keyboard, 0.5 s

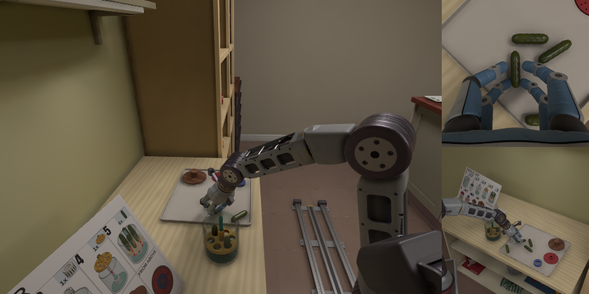R -44 595 762, -31 86 40, 78 0 62, 23, tips 18 -20 147, 18 19 147, -18 15 149, -18 -15 149. Base. Camera 626, -1 42 91, 100 3 0

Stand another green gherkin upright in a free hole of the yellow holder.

> d17 r29 s17 k2 q9 l3
